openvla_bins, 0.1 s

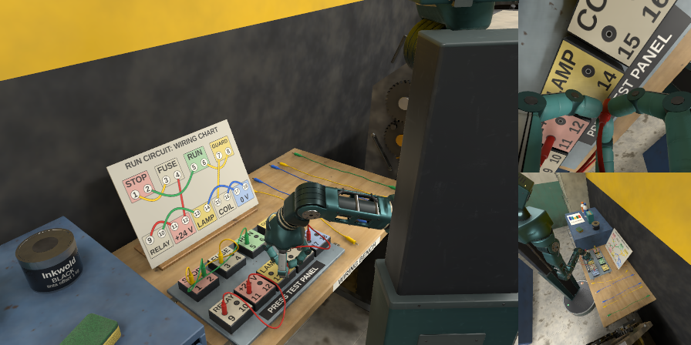R 66 242 999, 4 88 48, 75 29 -59, 9, tips 0 -12 134, 11 7 135, -11 7 135. Base. Camera 757, -4 -87 -48

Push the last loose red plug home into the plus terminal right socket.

129 127 126 128 128 128 0 128 128 128 128 128 128 128 128 128 128 128 128
